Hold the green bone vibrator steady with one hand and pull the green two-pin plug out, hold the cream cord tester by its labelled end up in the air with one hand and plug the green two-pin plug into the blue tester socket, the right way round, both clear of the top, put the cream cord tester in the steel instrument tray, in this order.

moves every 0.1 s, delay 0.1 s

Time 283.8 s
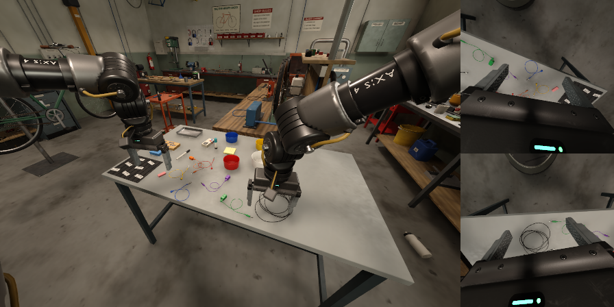C534 R532600325500600500402500519110e569490289 L434585355500600500402500518110e393505310

hold
B500500503
B500500510
B500500520
B500500530
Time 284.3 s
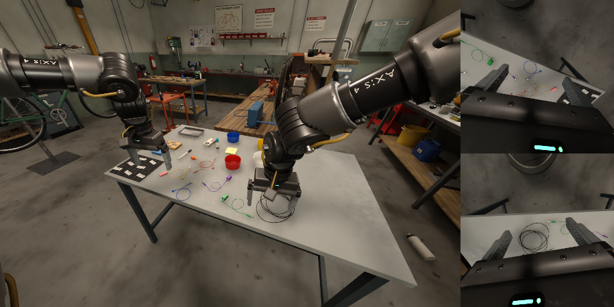C534 R532600325500600500402500519110e569490288 L434585355500600500402500519110e393505311

L498500499 B500500539
R498500500 L498500499 B500500549
L498500499 B500500557
B500500564
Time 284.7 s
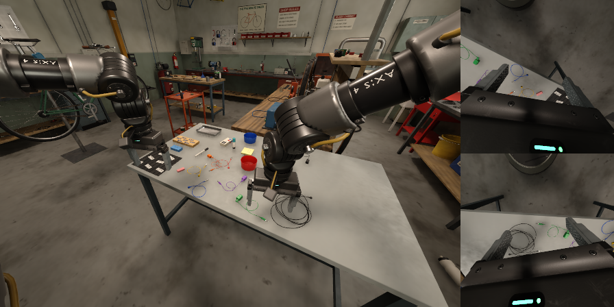C534 R532600326500600500402500519110e570490287 L434585355500600500402500518110e395505312

B500500570
R499499499 B500500574
B500500579
L499499499 B500500582
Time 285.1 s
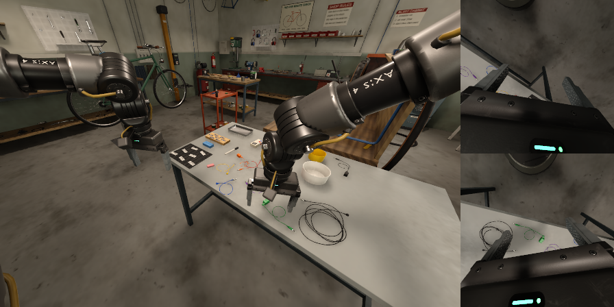C534 R531600325500600500402500519110e570490287 L434585355500600500402500518110e395505313

R499500500 B500500584
R499500500 L499500499 B500500582
B500500582
B500500580
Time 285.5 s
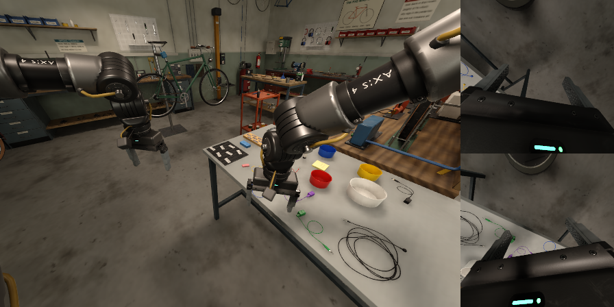C534 R531600326500600500402500519110e571490287 L434585355500600500402500518110e395505313

B500500577
B500500571
B500500565
B500500558
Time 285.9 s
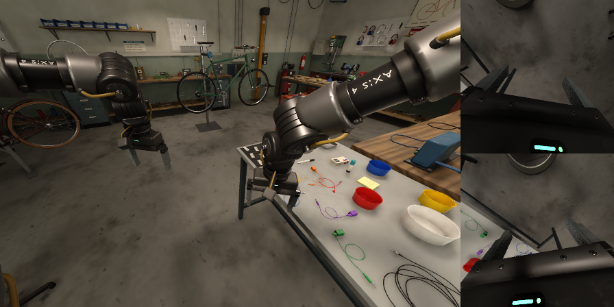C534 R531600326500600500402500519110e568490289 L434585355500600500402500518110e392505310

L502499500 B500500550
R502500499 B500500542
B500500533
B500500523
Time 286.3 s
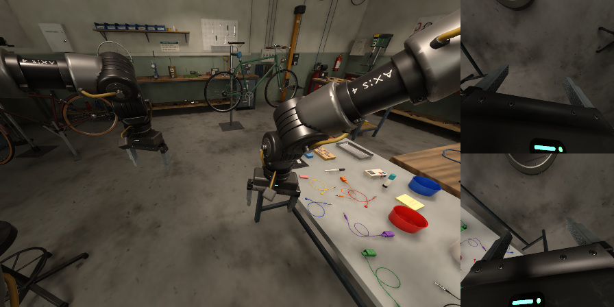C534 R532600325500600500402500519110e569490288 L434585355500600500402500519110e394505311

L502500500 B500500512
R502500500 L503500501 B501500504
B505500500
B512500499
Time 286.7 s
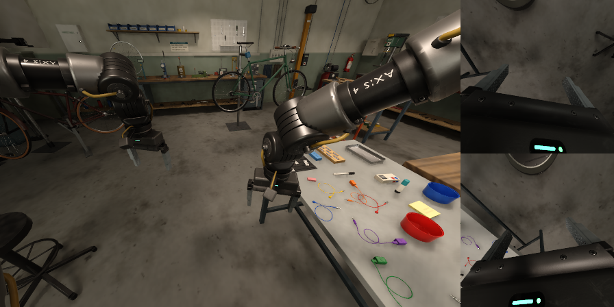C534 R532600326500600500402500519110e569490289 L435585355500600500402500519110e393505310

B519500499
B526500500
B532500500
B538500500
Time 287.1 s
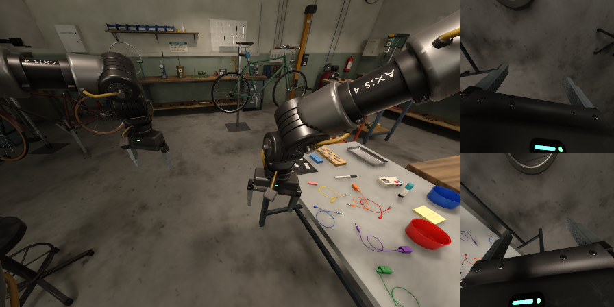C534 R532600326500600500402500519110e568490287 L435585356500600500402500518110e393505309

B543500500
B549500500
B554500500
B559500500
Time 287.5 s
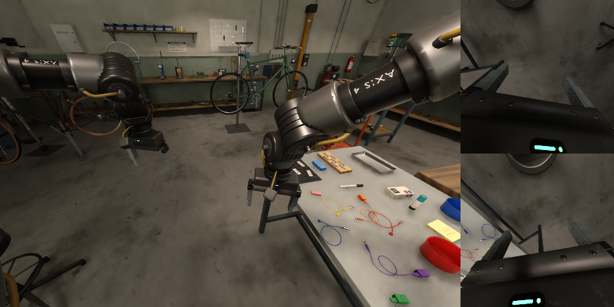C534 R532600326500600500402500519110e568490286 L435584356500600500402500518110e392505308

B563500500
B567500500
L500500500 B570500500
B572500500
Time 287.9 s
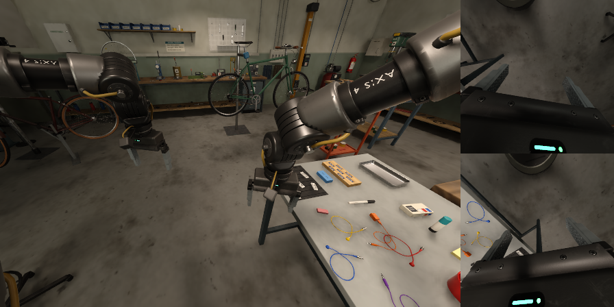C534 R532600326500600500402500519110e568490285 L435585356500600500402500518110e392505307

B573500500
B575500500
B575500500
B575500500
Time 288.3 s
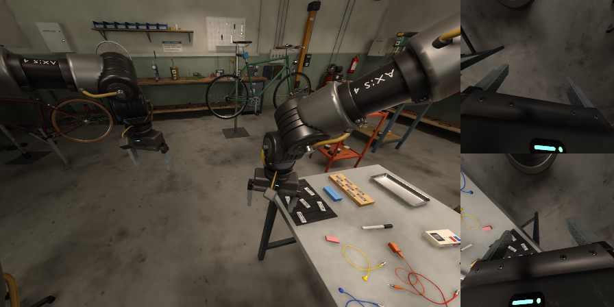C534 R532600325500600500402500519110e568490285 L434585355500600500402500518110e392505306

B574500500
B573500500
B571500500
B569500501
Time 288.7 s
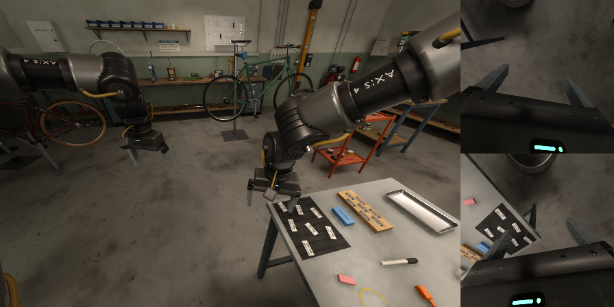C534 R532600325500600500402500519110e568490285 L434585355500600500402500518110e392505306

B565500501
B562500500
B558500500
B552500500
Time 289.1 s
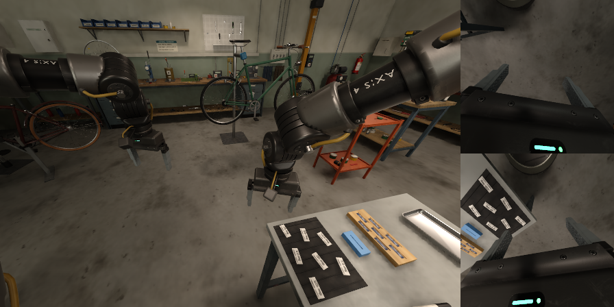C534 R532600325500600500402500519110e568490285 L434585355500600500402500518110e392505307

B547500500
B542500500
B536500500
B530500500
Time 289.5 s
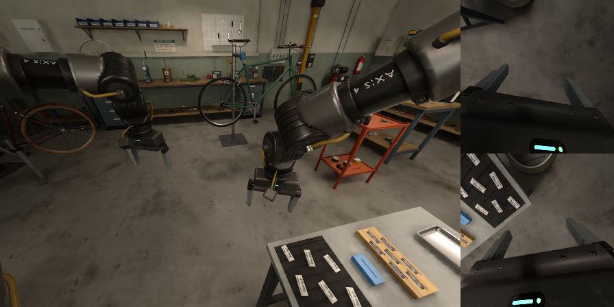C534 R532600325500600500402500519110e568490286 L434585355500600500402500518110e392505308

B523500500
B517500500
B510500500
hold
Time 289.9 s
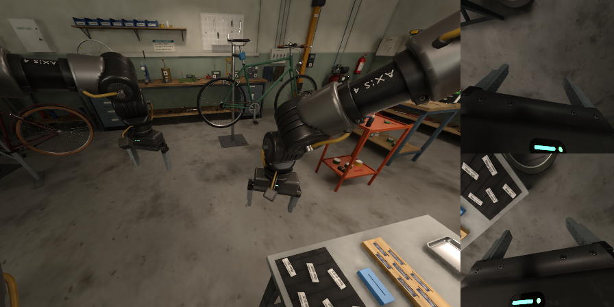C534 R532600325500600500402500519110e568490288 L434585355500600500402500518110e393505309

B500500496
B499500491
B500500484
B500500479
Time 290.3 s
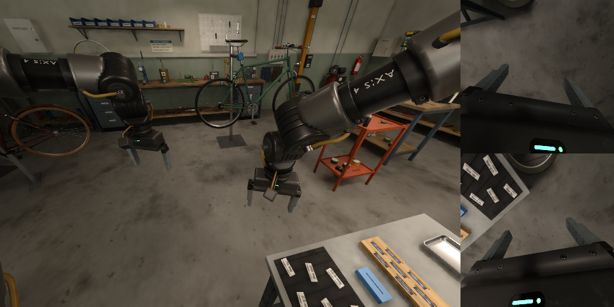C534 R532600326500600500402500519110e569490289 L434585355500600500402500518110e393505310

B500500473
R501500500 L502500501 B500500467
R501499499 B500500462
B500500457
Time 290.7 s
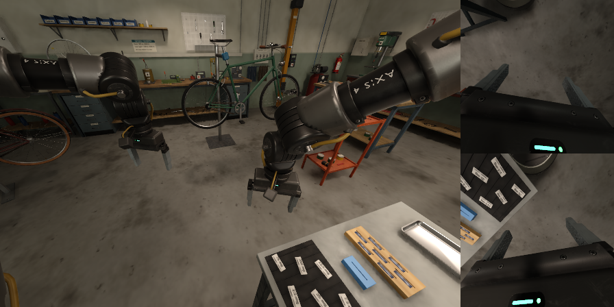C534 R532600325500600500402500519110e568490289 L435585355500600500402500518110e392505309

B500500452
R501500500 B500500447
B500500441
B500500437
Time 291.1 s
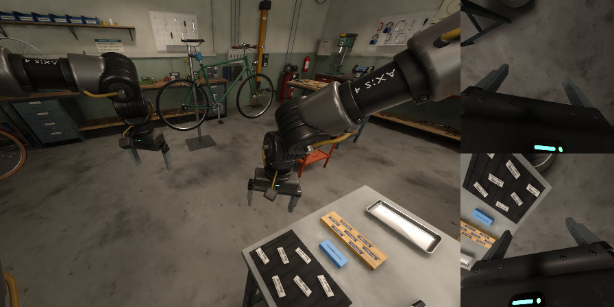C534 R532600325500600500402500519110e567490290 L435585356500600500402500518110e391505308

B500500433
B500500431
R501500499 L501499500 B500500427
B500500424
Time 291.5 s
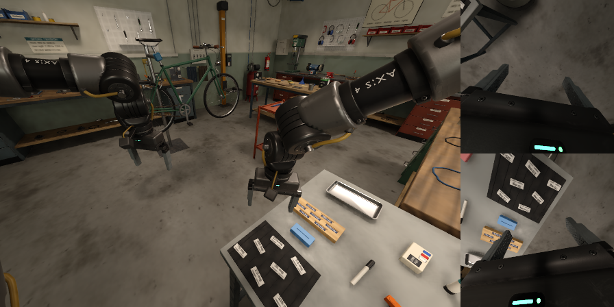C534 R532600325500600500402500519110e567490290 L435585356500600500402500518110e391505308

B500500420
L501500499 B500500417
B500500416
B500500415
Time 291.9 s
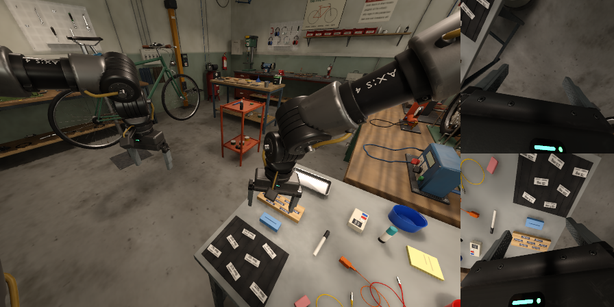C534 R532600325500600500402500519110e567490290 L435585356500600500402500518110e391505307

B500500414
B500500412
B500500411
L501499500 B500500412
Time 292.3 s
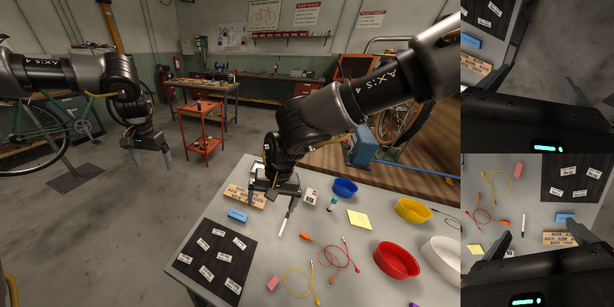C534 R532600325500600500402500519110e567490291 L435585356500600500402500518110e391505307

B500500412
B500500413
B500500413
B500500414
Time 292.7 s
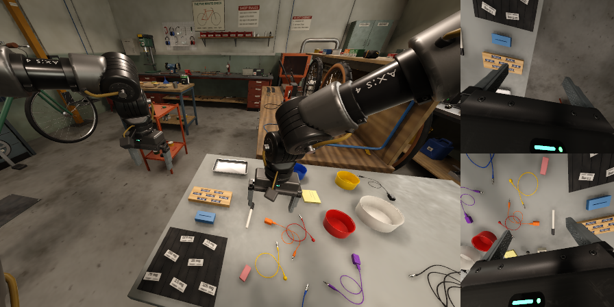C534 R532600325500600500402500519110e567490291 L435585356500600500402500518110e390505307

B500500417
B500500420
B500500422
B500500425
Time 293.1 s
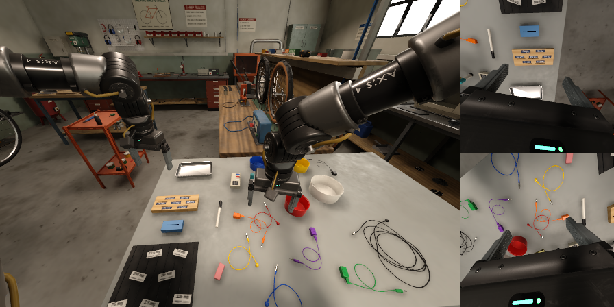C534 R532600325500600500402500519110e567490290 L435585356500600500402500518110e391505307

B500500427
B500500432
L500500499 B500500436
B500500440
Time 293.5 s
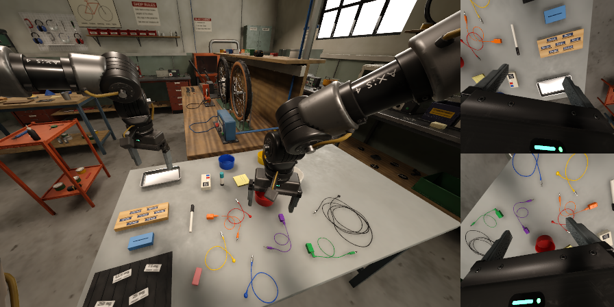C534 R532600325500600500402500519110e569490288 L435585356500600500402500518110e393505310

B500500444
B500500450
R499500500 L499500500 B500500455
B500500460
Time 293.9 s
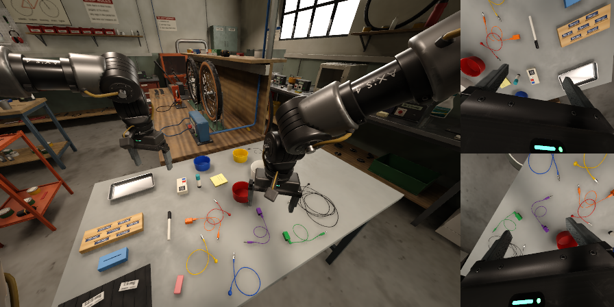C534 R532600325500600500402500519110e568490290 L435585356500600500402500518110e392505309

B500500464
L499500499 B500500470
B500500476
B500500482
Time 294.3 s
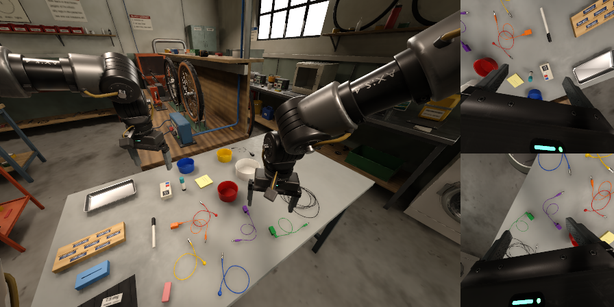C534 R532600325500600500402500519110e568490289 L435585355500600500402500518110e392505309

R499499500 L498499499 B500500488
B500500494
hold
R499500500
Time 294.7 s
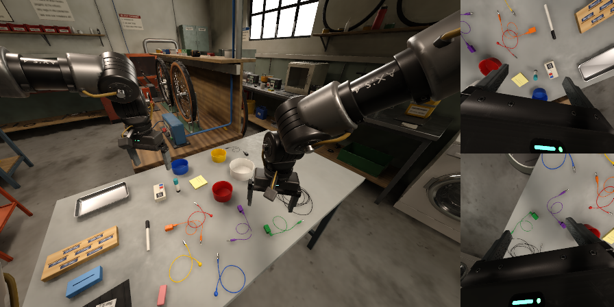C534 R532600325500600500402500519110e569490289 L434585355500600500402500518110e393505310

hold
L501500500
hold
hold
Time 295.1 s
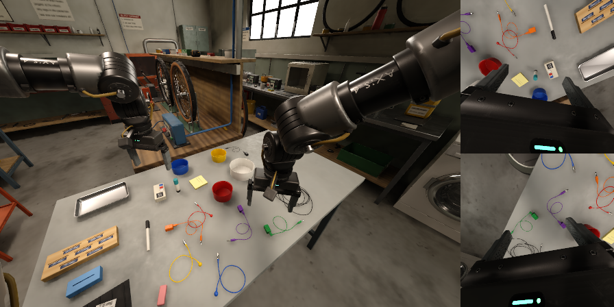C534 R532600326500600500402500519110e569490289 L434585355500600500402500518110e393505310

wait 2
L501501499500501500500
L503504496499503499500
L507508493498505498500
L510512489496508498500
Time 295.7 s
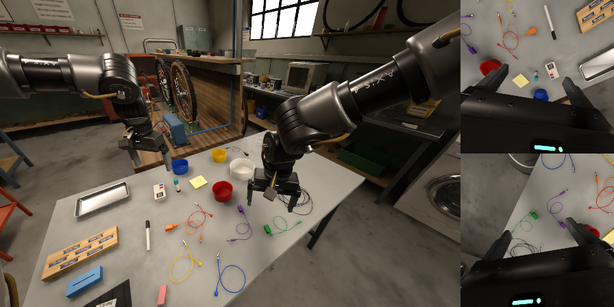C534 R532600326500600500402500519110e569490289 L435586354501600499402501521110e393505310

L513516484495512497500e501503503
L515519478494515496500e500503502
L516522472492518494500e498504502
L516523466491521492500e496506502
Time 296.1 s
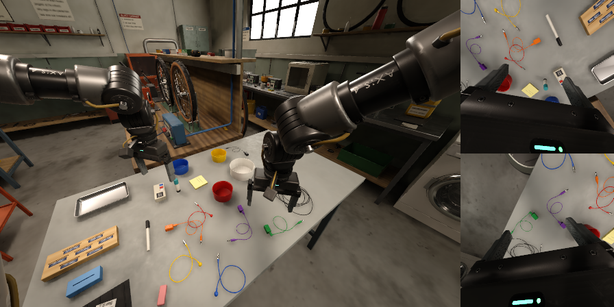C534 R532600325500600500402500519110e569490289 L440592348504600492407507536110e393507311

L510521464492524491500e491505498
L502516467495525490500e485504492
L491508476499522490500e480501485
L481502488503519490500e475498478
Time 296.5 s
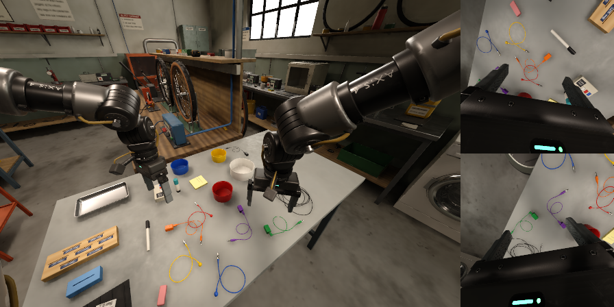C534 R532600325500600500402500519110e569490289 L443600335511597481424521562110e390509311

L473496498508517491500e472497472
L466492506511515493500e469499468
L462490511514513495500e468501465
L458490513515513496500e468504464
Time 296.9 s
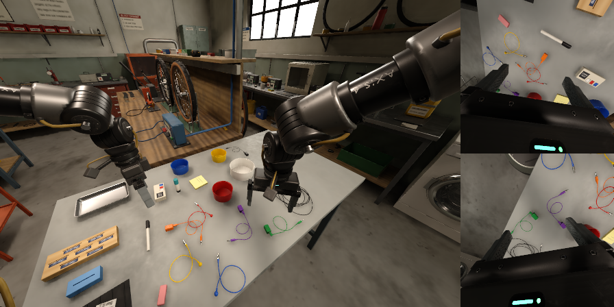C534 R532600326500600500402500519110e569490289 L432598335519597488443521579110e380508301

L458491512516513496500e468507462
L457494510516513497500e468512462
L459497508517514498500e469517463
L462500507517516499500e470522465
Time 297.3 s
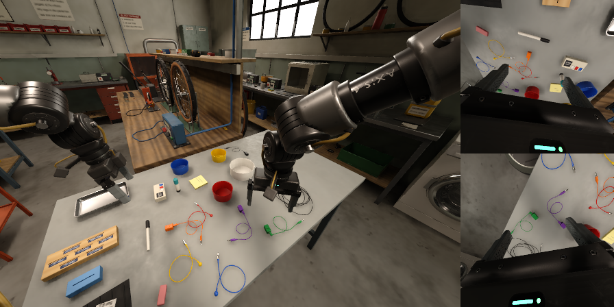C534 R532600326500600500402500519110e569490289 L416595339524597505459505591110e367511286

L465503506517518499500e471528467
L470508505516519499500e474533471
L475512505517520500500e477536474
L482516505517522501500e480541480
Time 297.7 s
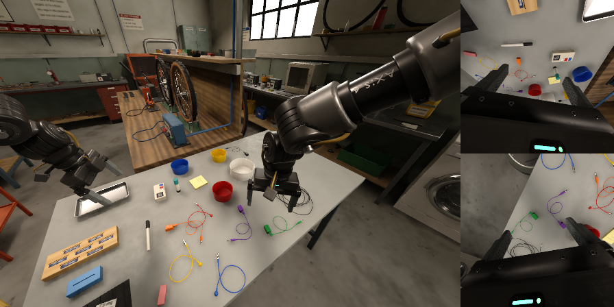C534 R532600326500600500402500519110e569490289 L403597341529593520482485597110e355521273

L490518507517524502500e482544485
L498521509517526503500e486547492
L506522511518527504500e491549499
L514522513519529505500e495549505
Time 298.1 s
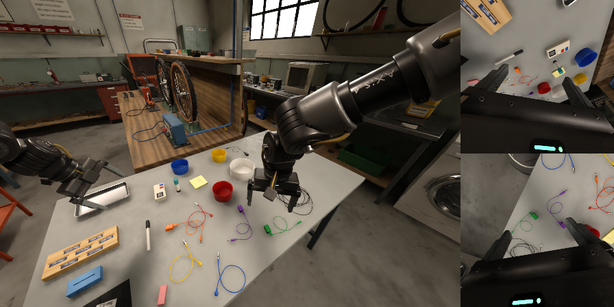C534 R532600326500600500402500519110e569490289 L400604344536588531514462592110e349538267

L522521516519532506500e499548513
L529519519520533507500e504545520
L536516521520535508500e508542526
L543512522522536510500e512536530
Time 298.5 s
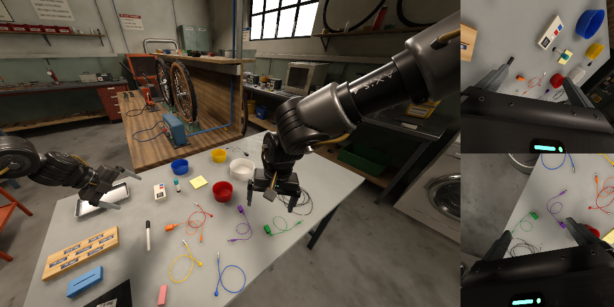C534 R532601326500600500402500519110e569491289 L408613350543583536552444565110e348558271

L551507522524539511500e517530538
L556504520525541513500e521523542
L558500516525541514500e522514541
L560497512526543515500e524507542
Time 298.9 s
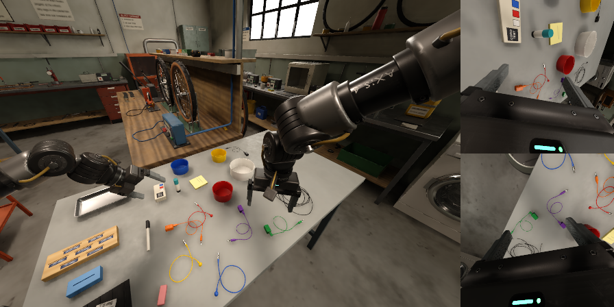C534 R532600326500600500402500519110e569490289 L428615359550579537581443511110e354569285

L561494506527545516500e525499541
L561492501528547516500e527493541
L559491496528547517500e527489538
L554491493528546517500e528484536
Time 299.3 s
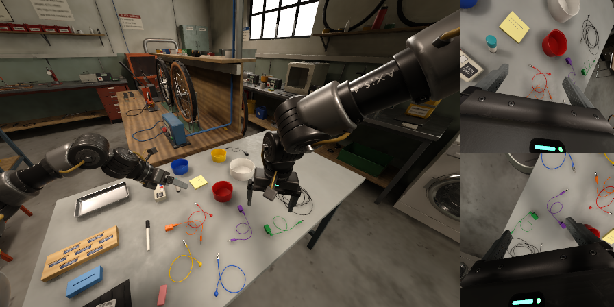C534 R532600326500600500402500519110e569490289 L451613361554577533577469444110e364570301

L549491490528545517500e527480532
L543492489527544517500e525475528
L536492488526542518500e527471527
L530493489525540518500e525470523
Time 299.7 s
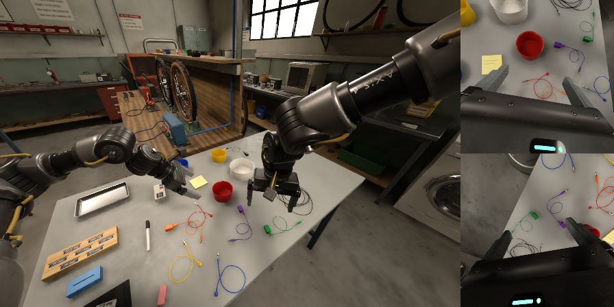C534 R532600326500600500402500519110e569490289 L469610357554579528532512406110e374563314

L524493490524538518500e524468519
L519494491523537518500e525465516
L514495492522535518500e524467513
L510495493520532517500e520467509
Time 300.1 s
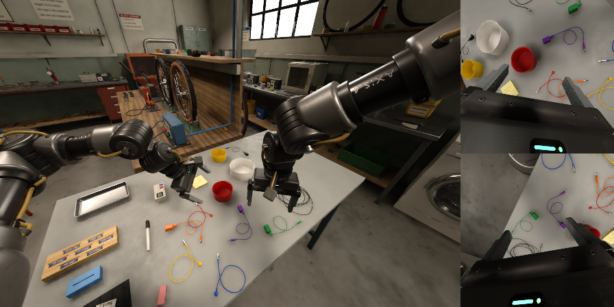C534 R532600325500600500402500519110e569490289 L478608354549583528477543413110e384550322

L506495494518529517500e520468507
L503495496517527517500e519467505
L501495498516525516500e518469503
L499496499514522515500e515471501
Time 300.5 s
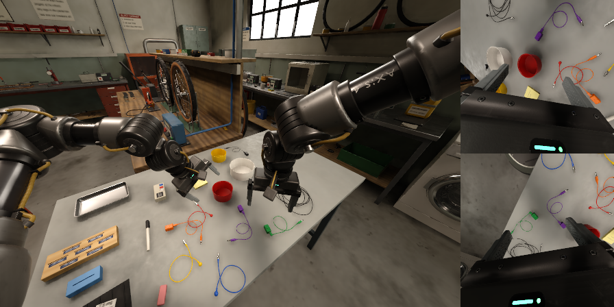C534 R532600326500600500402500519110e569490289 L481606352541586531437551442110e392538325

L497496500512519513500e513474499
L496496500510517512500e512478499
L495497500508514511500e509480498
L495497500507512510500e508483498
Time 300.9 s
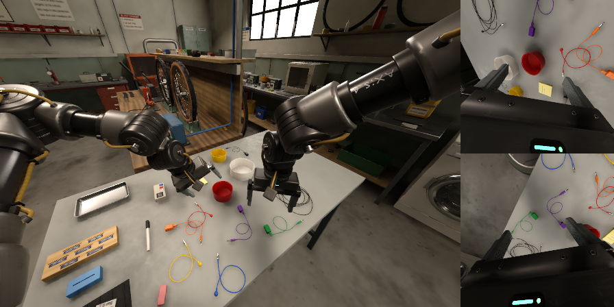C534 R532600326500600500402500519110e569490289 L480604352534587535417546469110e397528325

L496497501506510508500e507487498
L497497501505508506500e506489498
L498499501503505504500
L499499500502503503500
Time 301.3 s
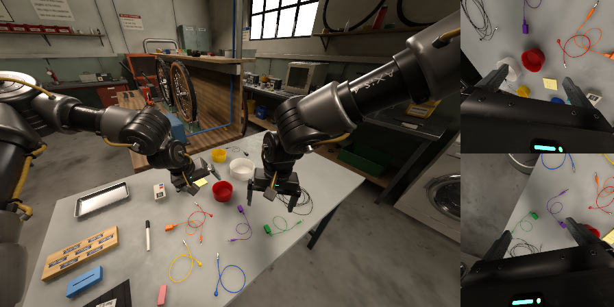C534 R532600326500600500402500519110e568490289 L478603352530587538409539483110e399522324

hold
hold
R501500500500503501460 L500500500500500500460
R505500501502515504460e525506504 L504502499499500500460
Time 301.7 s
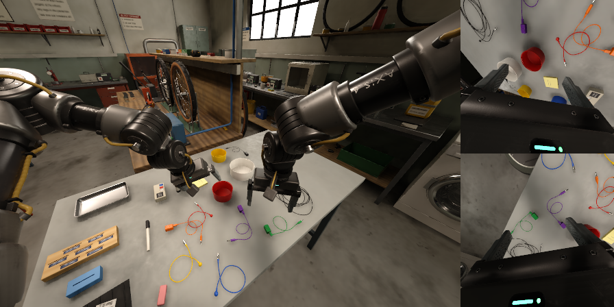C534 R532600326500600500402500519110e569490289 L478603352529588538408537485110e400521324

R511500503504530508460e546511505 L508504498497500500460
R516501504505539512460e559518506 L514506497496500501460
R518502505505542513460e557518502 L518508497495499502460
R517502504503541514460e550516498 L521510495494499503469
